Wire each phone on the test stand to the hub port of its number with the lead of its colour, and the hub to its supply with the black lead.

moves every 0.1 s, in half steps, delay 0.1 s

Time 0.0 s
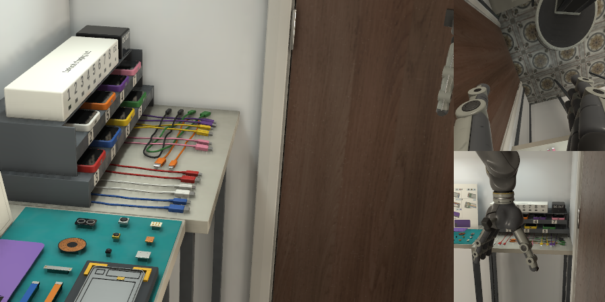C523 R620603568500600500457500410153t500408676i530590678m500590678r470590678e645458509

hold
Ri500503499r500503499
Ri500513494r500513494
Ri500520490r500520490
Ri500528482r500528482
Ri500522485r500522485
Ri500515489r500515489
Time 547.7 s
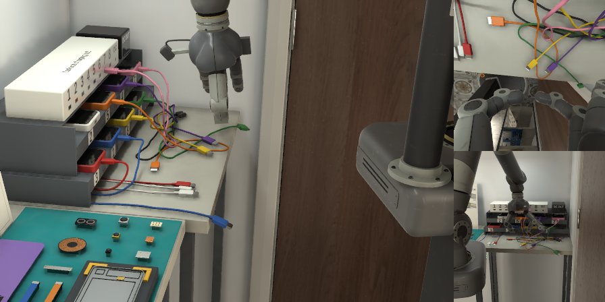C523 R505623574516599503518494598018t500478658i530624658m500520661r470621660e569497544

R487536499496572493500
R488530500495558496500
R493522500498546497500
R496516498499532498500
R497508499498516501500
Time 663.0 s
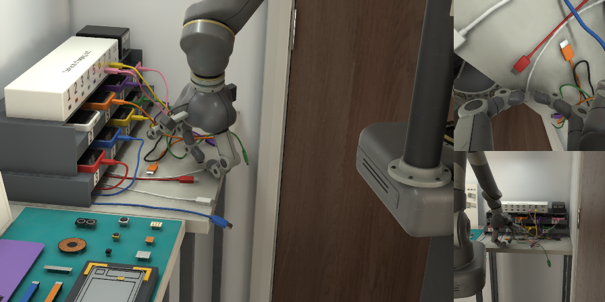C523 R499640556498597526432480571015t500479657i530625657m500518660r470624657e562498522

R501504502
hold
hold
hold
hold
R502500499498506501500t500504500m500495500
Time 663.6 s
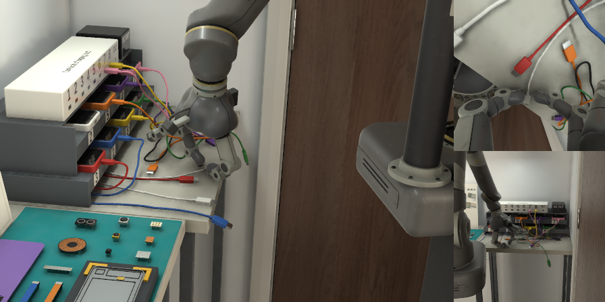C523 R499641556498597526432480571015t500479657i530625657m500518660r470624657e562498522

R503500498500512500500
Rt500504500
R500500500500502500500t500501500i500499500m500499499
Rt500503499i500497502m500494497r500496503
Rt500499500i500499500m500499500r500501500
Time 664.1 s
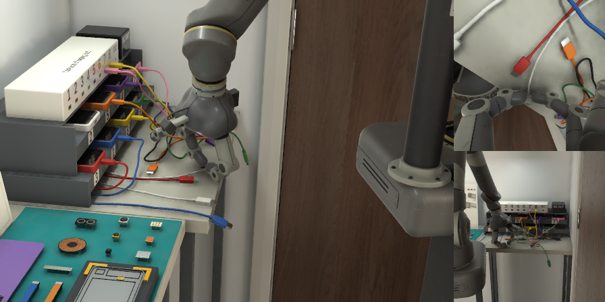C523 R499641556499597526436480575006t500483657i530623658m500512659r470624657e561498521

Rt500502499i500498502m500496499r500498502
Rt500504498i500495504m500493497r500495505
Ri500492506m500493496r500493506
Rt500505498i500492506m500493497r500492506
Rt500504498i500492506m500494498r500492506
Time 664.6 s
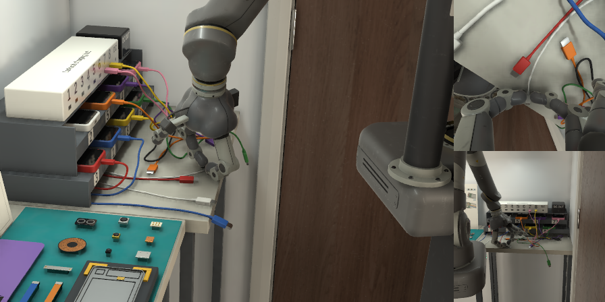C523 R499641556499597526436480574005t500483658i530616663m500511659r470617663e562498521

Ri500492505m500495498r500492506
Rt500503498i500492505m500496498r500492505
Rt500502499i500493504m500497498r500494504
Rt500501499i500497502m500498499r500499501
R501502502496502493500i500502499r500502499
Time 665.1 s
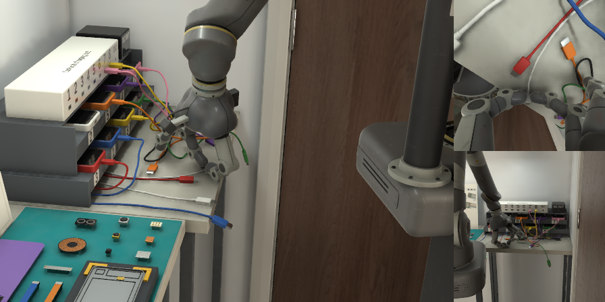C523 R499641556499597526436480574005t500483658i530606670m500511660r470608670e562498521

R498502501491502486500i500506497m500499499r500505497
R497504502489504483500t500501500i500508495r500507495
R498504501488504484500i500507496r500507495
R500502500492502491500m500498499r500506495
R501502502t500502499i500500501m500497499r500504497
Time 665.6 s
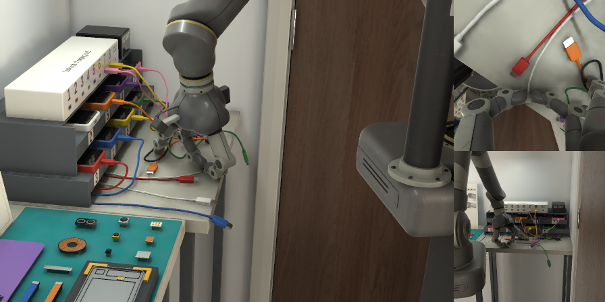C523 R499641556512598518437494577005t500483658i530616664m500512660r470616665e557502526

Ri500496503r500502498
Ri500498501r500501499
Ri500501499
Ri500498501
Ri500496503
Ri500496502r500504497
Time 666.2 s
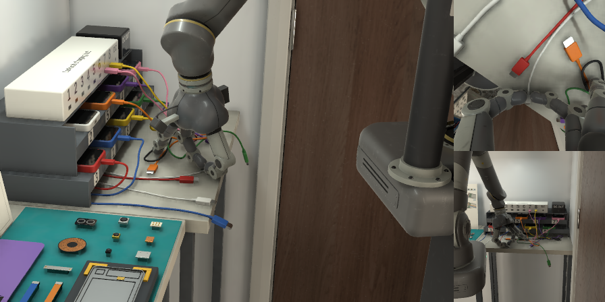C523 R499641556512598518437494577005t500483658i530615664m500512660r470614666e556502526

Ri500497502
Rt500503499i500499501m500495498r500504496
Rt500507496i500497502m500488494r500502499
Rt500512493i500493505m500481488r500498501
Rt500515491i500492505m500477485r500497502
Ri500492505r500493505
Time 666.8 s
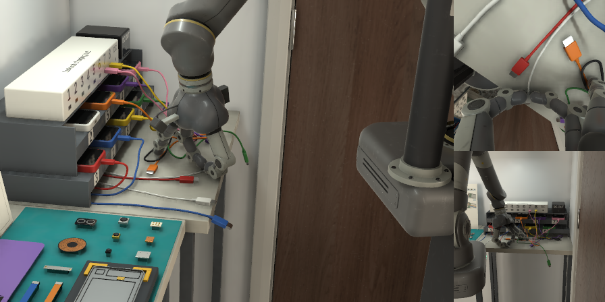C523 R499641556512598518437494577005t500484658i530614665m500511660r470615665e557502526

R503504501i500492505r500492505
Ri500492505m500477485r500492505
Ri500492505r500493504
Rr500492504
R502498499
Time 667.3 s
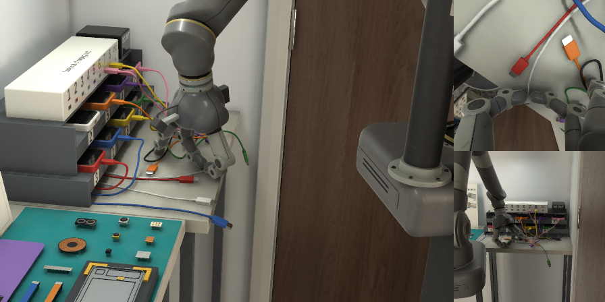C523 R499641556511598518437493577005t500484658i530612667m500511660r470605671e557502526

R502490499501500497500t500516491i500492505r500494503
R502484499503500498500i500492505r500494503
R501480497507498500500t500516490i500492505m500476484
R502474492511496503500i500491504
R503472489512498504500
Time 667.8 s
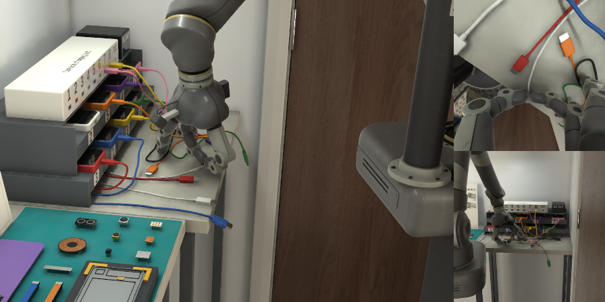C523 R499637555511597522436490576004t500484659i530602673m500511661r470596676e560499523

R500482493508498502500i500495502r500499500
R501496497
hold
hold
hold
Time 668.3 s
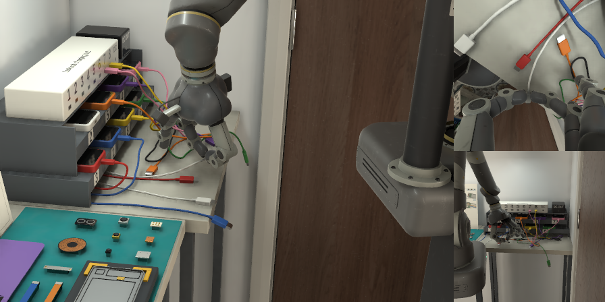C523 R499634554509596527435486575004t500484659i530596676m500511661r470594676e562498521

hold
R501484497504494502500
R500466496508486505500
R495454489508474509500
R490452485507462512500
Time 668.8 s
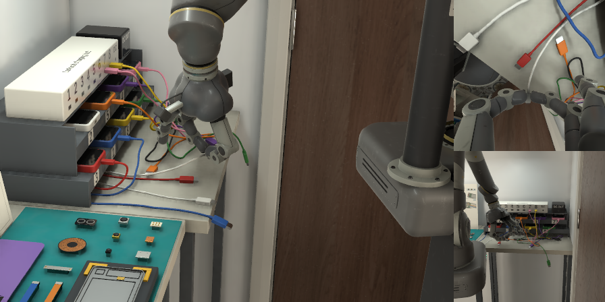C523 R499629553505595531430481569004t500484659i530595676m500511661r470595676e568495520

R485454476502446515500
R479458471497434518500
R474466474497432514500
R472472478495434508500
R471478483498436504500
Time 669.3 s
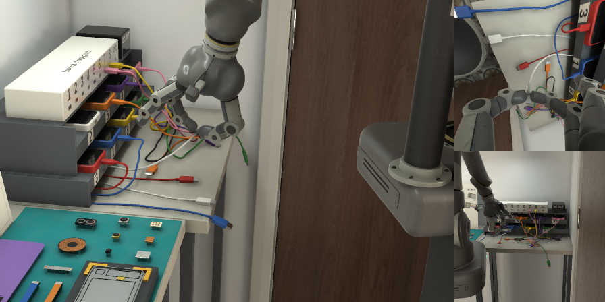C523 R493618546476594525407470522004t500484659i530595676m500511661r470595676e585488523

R472482489501440502500
R473484491502440499500
R471488495506436499500
R468490499512432497500
R464494499518426496500
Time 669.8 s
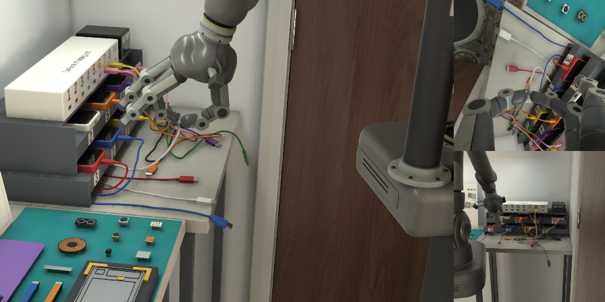C523 R485614543466593510411471463004t500484659i530595676m500511661r470595676e585488528

R455498500520422494500e467510518
R448502504522422493500e458516519
R446506503524428492500
R446508503521438492500
R452508502518446491500
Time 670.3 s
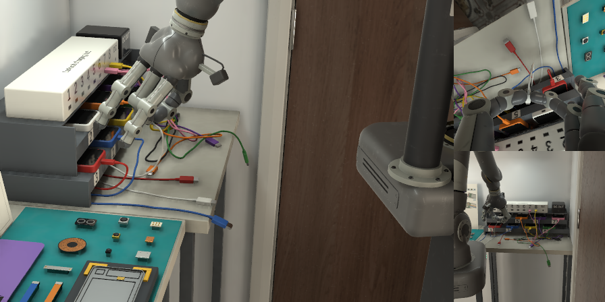C523 R471614543467594505457490410004t500484659i530595676m500511661r470595676e573493533

R460508504515456493500
R469506503512466493500
R479504501507476493500
R489502502
hold
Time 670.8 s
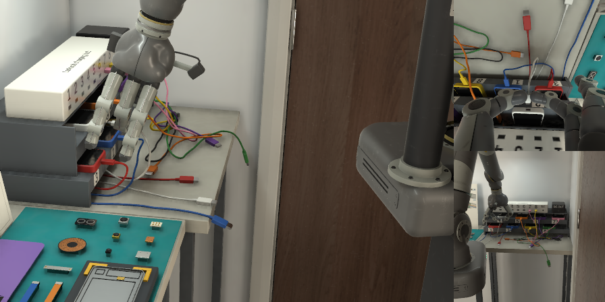C523 R462616544473596505490502401004t500484659i530595676m500511661r470595676e565497537

R503498501501500502500
hold
hold
R500500500i500512494r500511494
Ri500514492r500514493
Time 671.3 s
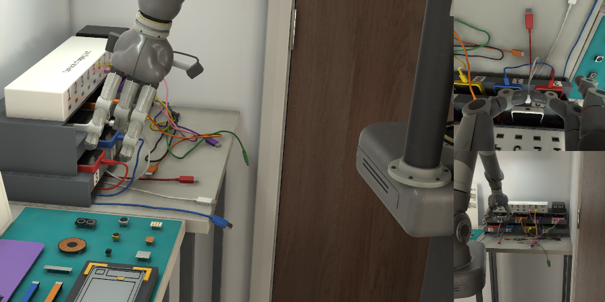C523 R462616544472596505490502401004t500484659i530596676m500511661r470595676e566497537

Ri500514492r500514492
Ri500513491r500513491
Ri500513491r500513491
Ri500511492r500512492
Ri500508494r500508494
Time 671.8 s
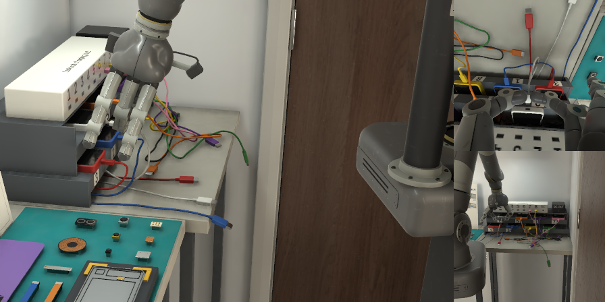C523 R462616544472596505490502401004t500484659i530617663m500511661r470616663e566497537

Ri500507494r500507494
hold
hold
hold
hold
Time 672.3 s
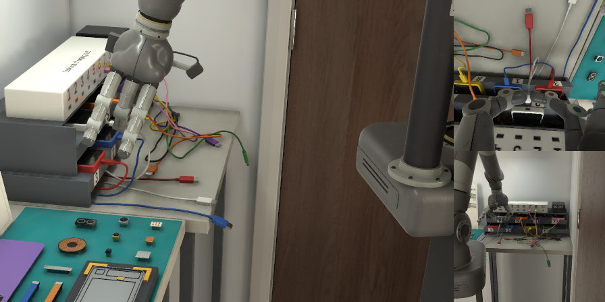C523 R462616544472596505490502401004t500484659i530626656m500511661r470625656e566497537

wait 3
R494498501499496498500
R485496502499492498500
R482498504500494500500
R482500502
R487500501
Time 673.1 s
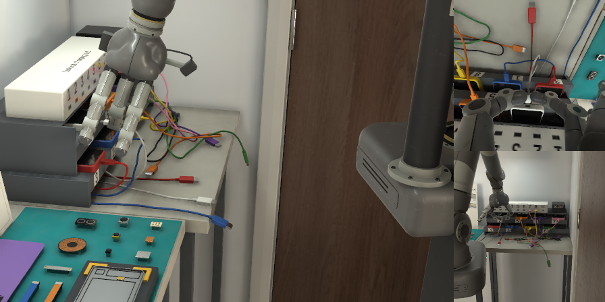C523 R459615544473596504494502400004t500484659i530626656m500511661r470625656e563499538

R491504501
R494504501
R496502500
hold
hold
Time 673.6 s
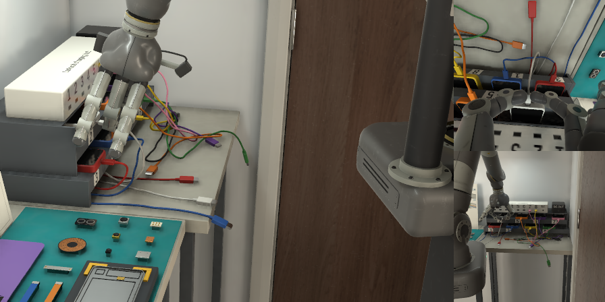C523 R457616545473596504493502400004t500484659i530626656m500511661r470625656e562500538

hold
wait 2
R497500499502500511500
R497500499503502524500
R500498500503502536500
R500496500504502540500
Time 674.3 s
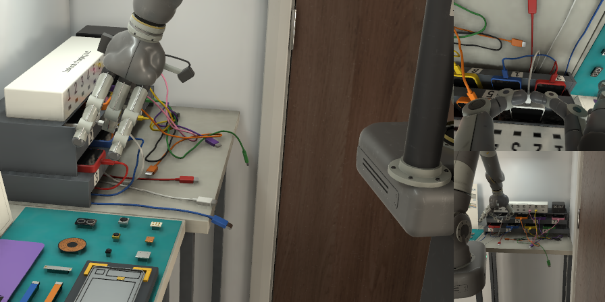C523 R457616545461592506492503400004t500484659i530626656m500511661r470625656e567497537

R500494500502502534500
R499496498502502525500
R497498499501500521500
R497500499504500521500
R499498498503502524500
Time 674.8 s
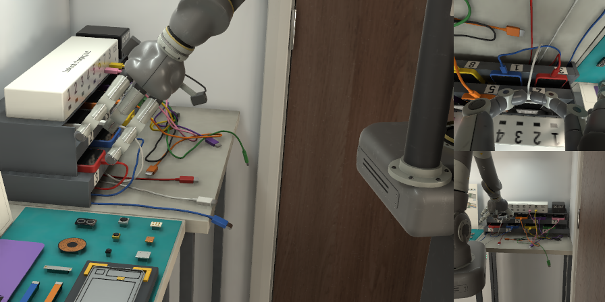C523 R457616545438578508490502401004t500484659i530626656m500511660r470625656e571494530

R498498497503502524500
R497498499502500515500
R497500499501500506500
R497500502
hold
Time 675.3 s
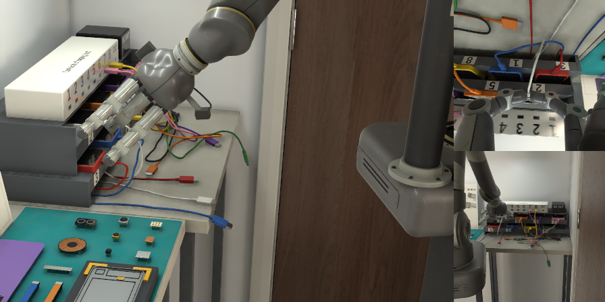C523 R457615544427568509489502401004t500484659i530626656m500511661r470625656e571494524

hold
R494500501t500507496i500496504m500491495r500496503
R491500501t500512493i500493506m500483490r500493506
R487500501t500517490i500493506m500476484r500493506
R482502502i500492506r500492506
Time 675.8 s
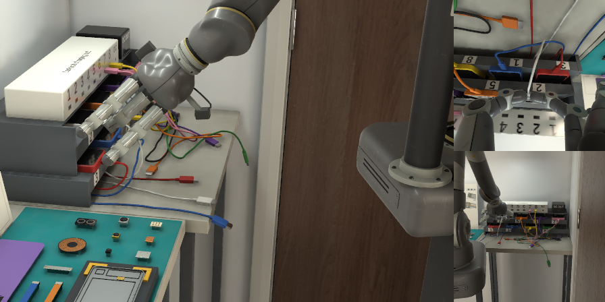C523 R457615544427568509489502401004t500484659i530621660m500511660r470621660e570494524

R479502501i500492506r500492506
R479502501i500492506r500492506
Ri500492505r500492505
Ri500492505r500492505
Ri500492505r500492505
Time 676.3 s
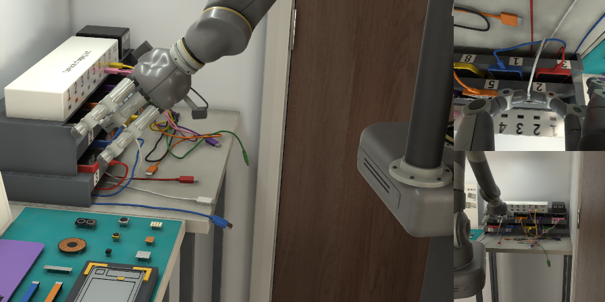C523 R456615544427568509489502401004t500484659i530610668m500512660r470613665e570494524

Ri500492505r500492505
Ri500492505
Ri500492504r500492505
Rt500513493i500496502m500481489r500494504
R491500501t500504498i500502499m500493497r500498501
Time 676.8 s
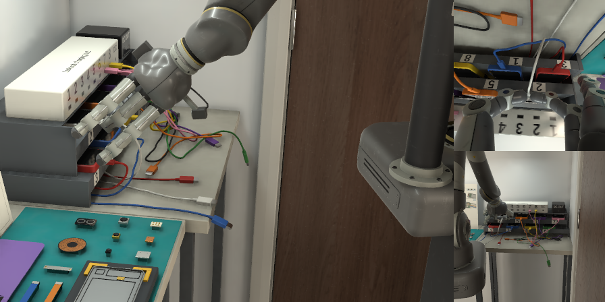C523 R456615544427568509489502401004t500484659i530598675m500512661r470613666e570494524

R500500500t500499500i500505497m500501500r500501500
Rt500498500m500502500r500501500
R503500501t500496500m500504500r500499500
R507494500t500495500m500505500r500500499
R509488499501502497500t500495500i500511494m500507500r500504497
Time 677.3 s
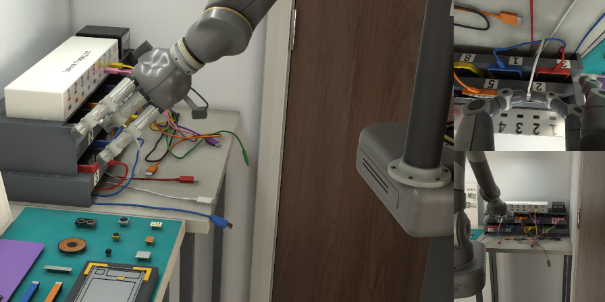C523 R456615544427568509489502401009t500482659i530602672m500514661r470613666e571493524

R512480497500502486500t500497499i500514492r500508494
R517474497500504474500i500515490r500507495
R526468500499510468500i500512491r500507495
R532468499497514462500i500508493e522490498
R542470500487528461500i500506495m500500499e516494495
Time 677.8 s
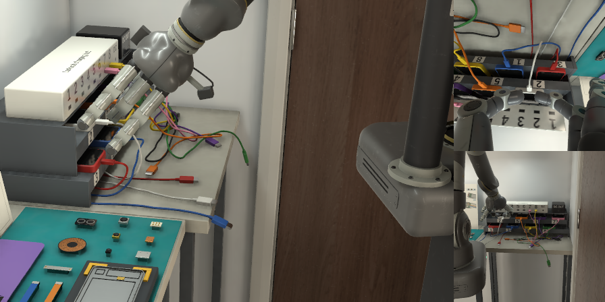C523 R461608544442581513484504401018t500478658i530620661m500520661r470623658e578490525

R560480502470550467500i500503497r500501499e517494501
R577490513458572474500e521492503
R582496517453584482500
R578500519457592487500i500504497
R575506529463596490500
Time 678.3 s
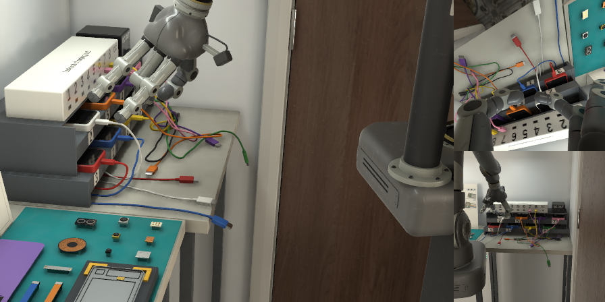C523 R480605547470595508432484429018t500478658i530621661m500520660r470625657e585488526

R570510532470598490500i500504496
R565516535474598493500i500501499
R556518536481596496500
R547520537488592496500
R537520533494588494500
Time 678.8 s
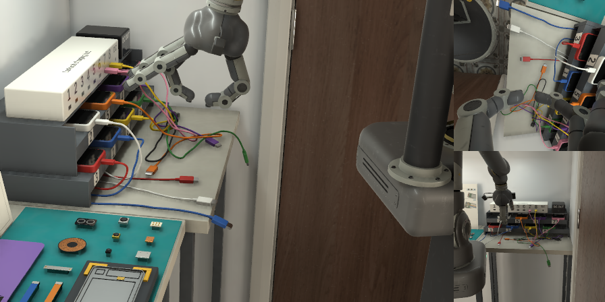C523 R497608556481598506404480517019t500478658i530625656m500520660r470625657e590487526

R530520533500584493500
R525522536501584490500
R522526538500588488500e447516491
R519530542500594486500
R514534545499598487500
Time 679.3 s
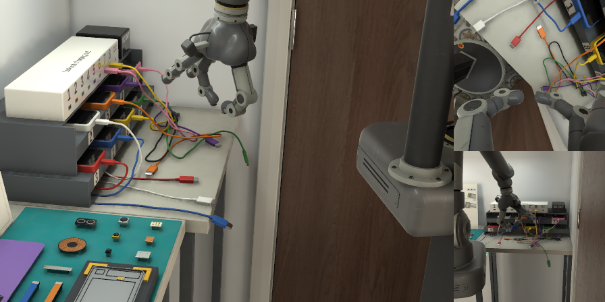C523 R505615567498599514448487585019t500478658i530625657m500520660r470625657e579490525

R509540551497598488500
R502546553495592489500
R496546547494584490500
R496542543493572493500
R496536538495560496500
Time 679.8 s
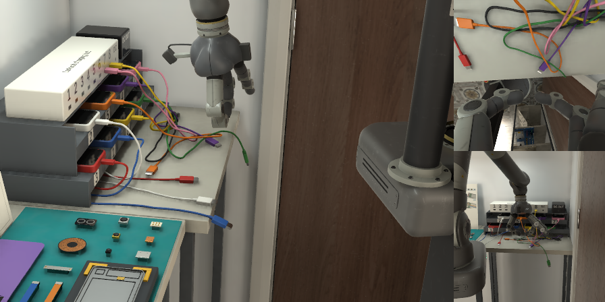C523 R507626580518598501532493595019t500478658i530625657m500520660r470625657e556502530

R496528531496548498500e456534520
R495522522496538498500
R499514513497522499500
hold
hold
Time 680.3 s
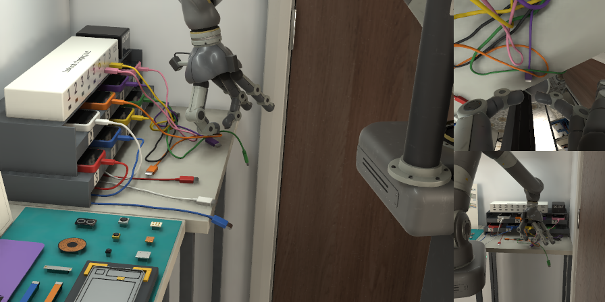C523 R506633586520598491563495577019t500478658i530625657m500520660r470625657e549508534

hold
R500500500500500500500
hold
hold
R498510504500508500500
